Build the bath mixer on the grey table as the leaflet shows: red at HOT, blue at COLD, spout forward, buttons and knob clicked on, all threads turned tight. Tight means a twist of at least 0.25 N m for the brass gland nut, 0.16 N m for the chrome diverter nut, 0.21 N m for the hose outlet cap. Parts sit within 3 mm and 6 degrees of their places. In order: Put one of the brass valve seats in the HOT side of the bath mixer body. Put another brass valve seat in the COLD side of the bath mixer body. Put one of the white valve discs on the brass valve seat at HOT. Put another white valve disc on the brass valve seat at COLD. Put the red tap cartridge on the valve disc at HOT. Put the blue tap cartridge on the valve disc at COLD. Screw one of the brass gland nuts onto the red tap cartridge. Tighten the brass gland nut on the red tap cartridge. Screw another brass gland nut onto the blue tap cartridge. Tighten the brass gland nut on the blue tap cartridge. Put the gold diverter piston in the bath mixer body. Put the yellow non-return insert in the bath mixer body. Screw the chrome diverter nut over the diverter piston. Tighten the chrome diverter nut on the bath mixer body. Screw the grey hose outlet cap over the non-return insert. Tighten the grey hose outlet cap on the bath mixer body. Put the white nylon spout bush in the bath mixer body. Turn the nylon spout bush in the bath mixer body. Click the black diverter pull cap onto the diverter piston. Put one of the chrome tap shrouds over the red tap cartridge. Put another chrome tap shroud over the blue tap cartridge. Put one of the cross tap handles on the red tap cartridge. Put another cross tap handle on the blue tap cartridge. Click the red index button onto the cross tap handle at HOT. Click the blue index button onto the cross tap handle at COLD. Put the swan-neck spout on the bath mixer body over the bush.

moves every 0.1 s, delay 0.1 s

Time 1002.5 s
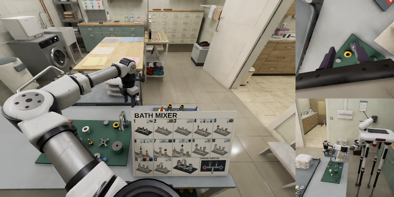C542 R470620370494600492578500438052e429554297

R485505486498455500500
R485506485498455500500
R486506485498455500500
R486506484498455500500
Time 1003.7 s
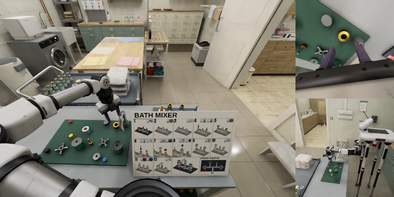C542 R451630350510599490572500569052e416555273

hold
R499508501
R498517501
R499526501
R499530501
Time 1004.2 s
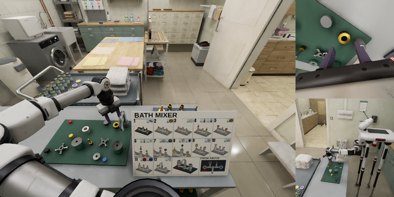C542 R450634351510599489572500569052e416556273

R500528500
R500523500500500501500
R500516500
R500512500
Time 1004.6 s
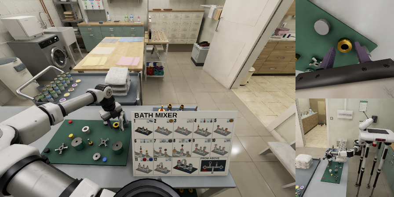C542 R451645351509599489572501569052e416561275

R500507500
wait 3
R500500500500500500482
hold
hold
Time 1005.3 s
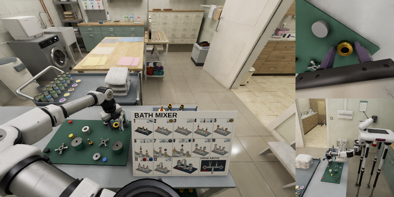C542 R450647351509599489572501569052e415563276

hold
hold
hold
R500496500
R500489500500500500492
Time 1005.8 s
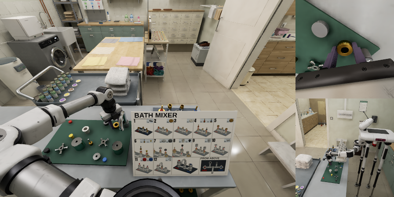C542 R451647351509599489572501569039e415563276

R500476500
R501461500
R502447500
R504438500
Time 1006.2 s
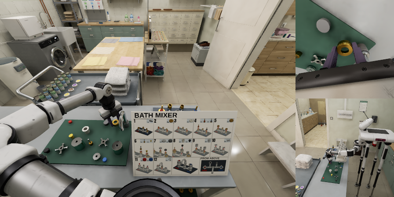C542 R451638351509599489572501569039e416558275

R508434501e504482496
R513434502e504488500
R522442502e507488506
R533453503e508493514
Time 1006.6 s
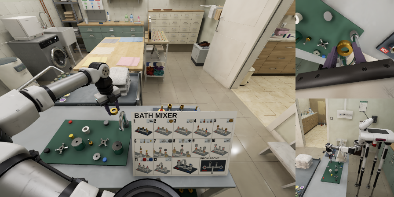C542 R454613351509599490572501569039e418550273

R546470505499499499500e510498523
R556490507499497499500e513498529
R563504507500494500500e516500533
R567509507500491500500e516509537
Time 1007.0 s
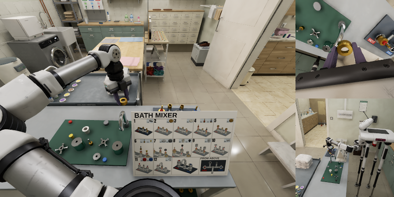C542 R470599353509599489571501570039e422547281

R568509507500488499500e519509538
R568508508500486499500
R567508508500486500500e528503538
R567508507501486500500e530508539
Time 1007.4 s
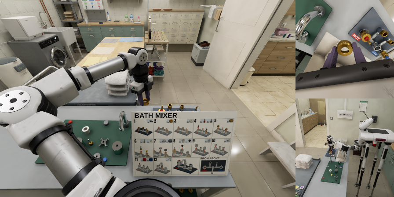C542 R498603356511599491559501581039e431549296

R567509508501486500500e534507538
R566508508500486500500
R567508507500486499500
R567508507500486499500
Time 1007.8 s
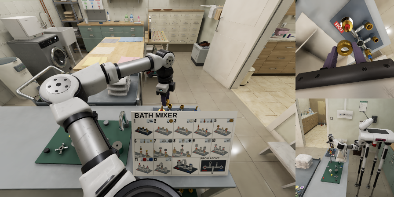C542 R525606360511599493542501591039e445550311

R567508508501488500500
R567508508501491500500
R562510507501495500500
R553513506e545512520
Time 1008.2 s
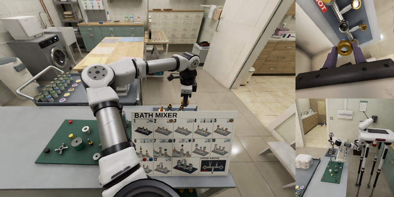C542 R552610363512599496527501596039e465549323

R537518505e531514514
R518525503500500499500
R505529501
R500529500
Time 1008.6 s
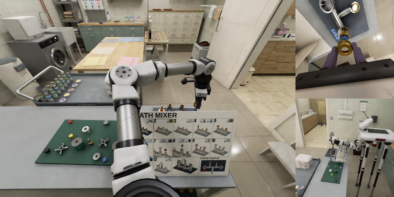C542 R568617365512599496525500597039e479553329

R500521500
R499511500
hold
hold
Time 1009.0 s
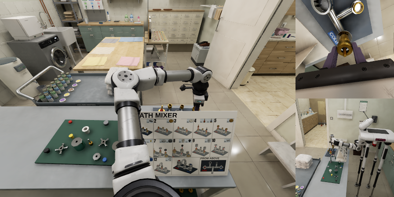C542 R568626365513599496525500597039e479558331

hold
hold
Re502491498
Re505482496
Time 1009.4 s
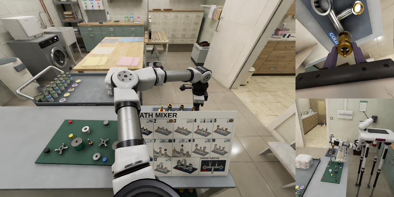C542 R568626365513599496525500597039e479558331

Re507478495
hold
hold
hold
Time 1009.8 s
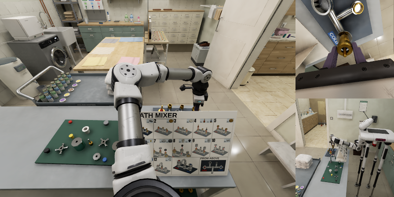C542 R568626365513599496525500597039e481551329

R501506500
R501511499
R501514499
R500511500500502501500
R499506501500513501500
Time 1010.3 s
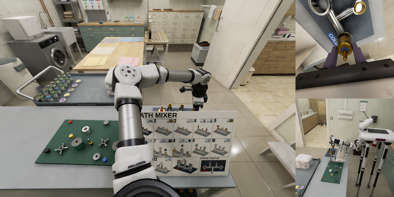C542 R568630365513599496525500597039e481553330

R499501500501527500500
R500501500500541500500
R500501500500551500500
R500501500500556500500
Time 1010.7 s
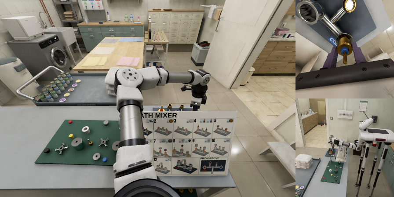C542 R568631365510599492555501583039e482556331

R499501500500557500500
R499501500500557500500
R499501500500557500500
R500501500500557500500
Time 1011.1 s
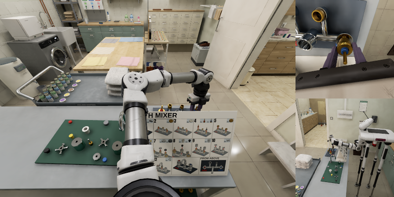C542 R568631365501599487598501519039e487562333

R500501500500557500500
R500501500500557500500
R500501500500557500500
R500501500500557500500
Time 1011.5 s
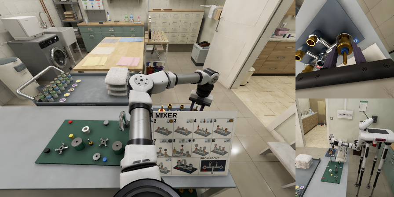C542 R568631365491599489582501443039e492564334

R500501500500557500500
R500501500500557500500
R500501500500556500500
R500501500500548500500
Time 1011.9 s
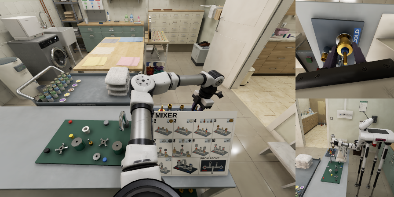C542 R568631365485599498517501401039e493564334

R500501500500538500500
R500501500500522500500
hold
hold
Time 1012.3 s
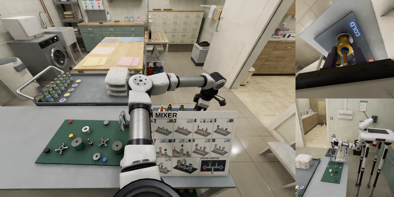C542 R568631365486599506463500407039e491564334

hold
Re501494499
Re503483497
Re506475495
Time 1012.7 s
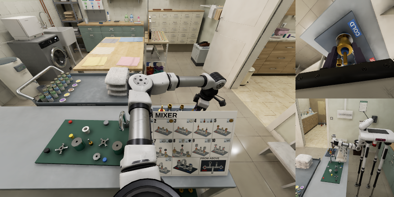C542 R568631365486599506462500407039e491564334

Re507471493
R501501499500500500500e508474493
Re506482495
hold
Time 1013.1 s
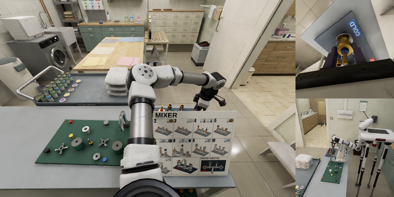C542 R568631365486599506463500407039e494553332

hold
hold
R500501500500500500510
R500501500500500500509
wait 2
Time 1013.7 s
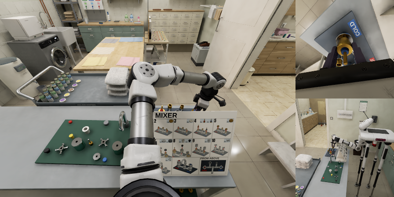C542 R568631365486599505462500407043e494551331

hold
hold
R500500500499495497500
R500500500497481490500
